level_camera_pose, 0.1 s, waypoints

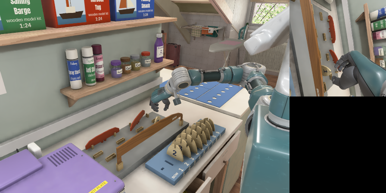R 79 499 926, 16 89 44, -98 11 15, 24, tips 15 27 124, 21 66 125, 4 66 126, -13 67 121, -28 69 109. Base. Camera 686, 0 42 91, 100 0 0
R520625481516589544402511515024t500500500i500500500m500500500r500500500l500500500 B500500500

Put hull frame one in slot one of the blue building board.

R517625486525588541406512531024m500500499
